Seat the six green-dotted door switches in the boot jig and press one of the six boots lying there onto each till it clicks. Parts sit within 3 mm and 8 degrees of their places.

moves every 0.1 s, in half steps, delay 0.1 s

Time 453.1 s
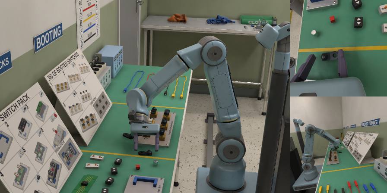C521 R499680580500568427400500500063e566598628

hold
hold
R501500498500500500460
R501500498500500500460
R500500500500500500460
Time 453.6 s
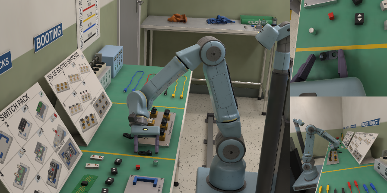C521 R499682580500568427400500501059e565599628

R499500502500500500460
R500500500500500500490
R500500500500500500490
R500500500500500500490
hold
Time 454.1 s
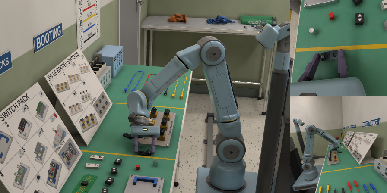C521 R499682580500568427400500501048e565599628

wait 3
R503484507508488503500
R503468517514472505500
R505464525517456507500
R506470533519444508500
R510474538520436506500
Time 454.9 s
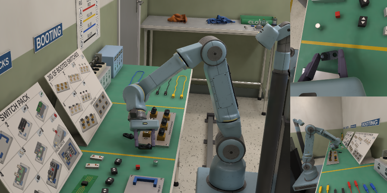C521 R499677584510574434402497482048e565598628

R512478540516434501500
R512480540511432498500
R513482541506430495500
R515482542501430491500
R517484543497432486500
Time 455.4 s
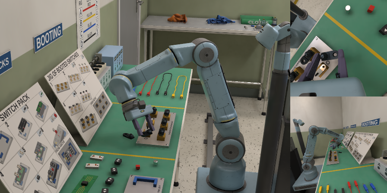C521 R503670595543581460431501428048e557601630

R517486543492438483500
R514490539490444479500
R512502532491454482500
R509512523493466485500
R505510513496482492500
